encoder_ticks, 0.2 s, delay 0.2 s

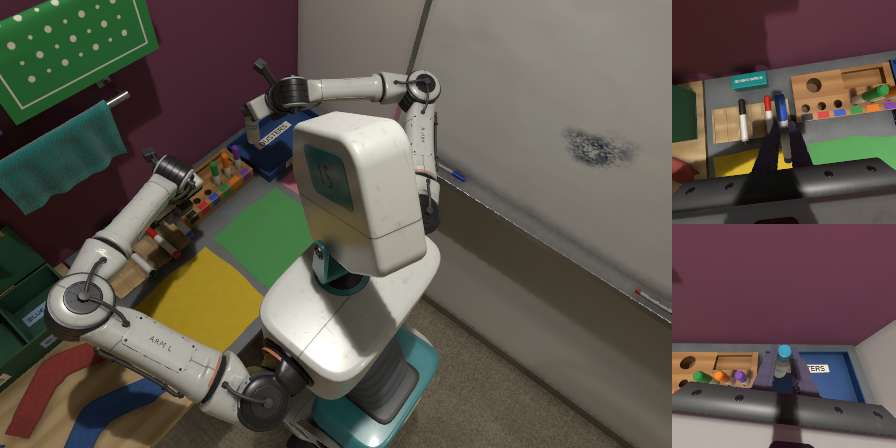R joints 118 56 -104 110 -113 73 -114, 596 -287 955, 70 -10 -71, -14 -99 0, 23. L joints 118 20 -109 95 -84 73 73, 533 58 882, 35 0 -94, 0 -100 0, 17. Torso joints 207. Base. Camera -84 300 1799, 27 -46 -85, -78 -62 8
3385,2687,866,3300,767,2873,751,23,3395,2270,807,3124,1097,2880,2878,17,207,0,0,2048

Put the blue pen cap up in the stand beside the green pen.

3386,2687,867,3301,767,2873,751,0,3399,2268,808,3128,1096,2883,2883,0,207,0,0,2048
